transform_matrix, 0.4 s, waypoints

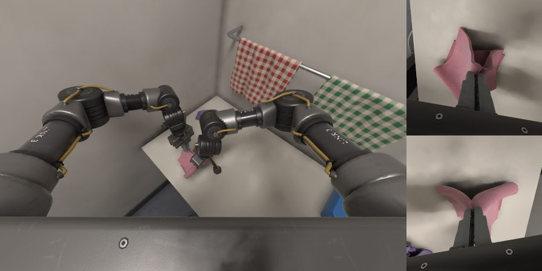R 418 15 111, 17 16 -97, -74 67 -2, 4. L 478 82 112, -17 -17 -97, 74 -67 -2, 3. Base. Head 0 56. Camera 122 1 758, 56 0 -83, 0 -100 0
right matrix: -0.651 -0.741 0.168 0.418 -0.723 0.672 0.163 0.015 -0.233 -0.015 -0.972 0.111; gripper: 0.004
left matrix: 0.650 0.741 -0.171 0.478 0.722 -0.672 -0.165 0.082 -0.237 -0.016 -0.971 0.112; gripper: 0.003
base: 0.000 0.000 0.000
head: 0.001 0.977

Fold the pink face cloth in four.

right matrix: -0.642 -0.746 0.177 0.406 -0.726 0.666 0.173 0.004 -0.247 -0.017 -0.969 0.148; gripper: 0.001
left matrix: 0.646 0.740 -0.187 0.467 0.720 -0.672 -0.172 0.073 -0.253 -0.024 -0.967 0.148; gripper: 0.001
base: 0.000 0.000 -0.001
